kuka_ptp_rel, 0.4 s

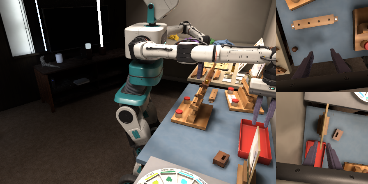R joints 101 39 -105 33 101 -93 -86, 594 -476 229, 0 0 -100, -98 20 0, 28. L joints 96 56 -102 120 89 -82 52, 387 228 137, 0 0 -100, -21 -98 0, 56. Torso joints 351. Base. Camera 313 -1219 669, -24 87 -43, 97 26 -1

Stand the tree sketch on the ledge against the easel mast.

R: PTP_REL {A1 -1.83, A2 0.24, A3 0.49, A4 0.19, A5 -0.20, A6 1.56, A7 0.52}
L: PTP_REL {A1 0.01, A2 -0.07, A3 0.01, A4 -0.04, A5 0.02, A6 -0.03, A7 0.03}
